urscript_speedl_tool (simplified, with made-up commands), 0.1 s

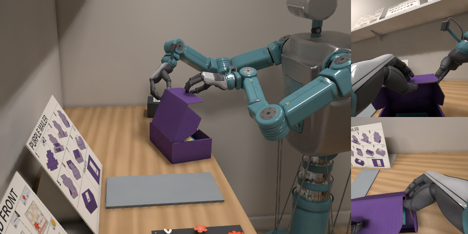R -36 434 1554, 32 68 -66, -91 41 -2, 20, tips 16 30 125, 21 65 126, 4 66 126. L 65 398 1499, -77 59 25, 61 55 58, 18, tips 16 -30 124, 21 -63 125, 4 -63 126. Base. Camera 627, 1 32 95, 100 -2 0

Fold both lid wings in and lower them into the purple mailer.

right: speedl(in_tool([0.049, 0.089, -0.061, 0.24, -0.19, -0.29]), a=5)
right: rq_move(229)
right: set_thumb([0.000, 0.000, 0.000])
right: set_index([0.000, 0.000, 0.000])
right: set_middle([0.000, 0.000, 0.000])
left: speedl(in_tool([-0.015, 0.040, -0.002, 0.00, 0.00, 0.00]), a=5)
left: rq_move(206)
left: set_thumb([0.000, 0.000, 0.000])
left: set_index([0.000, 0.000, 0.000])
left: set_middle([0.000, 0.000, 0.000])
set_base([0.000, 0.000, 0.00])
